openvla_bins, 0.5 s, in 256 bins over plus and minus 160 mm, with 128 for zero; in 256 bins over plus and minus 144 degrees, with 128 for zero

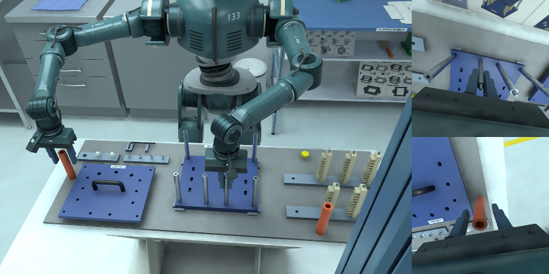R -456 73 1151, 5 74 67, -99 -3 10, 52. L 58 133 1016, 4 74 68, -99 -5 10, 13. Base. Camera 901, -4 -74 -67

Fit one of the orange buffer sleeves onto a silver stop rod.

128 128 128 128 128 128 0 128 128 128 128 128 128 0 128 128 128
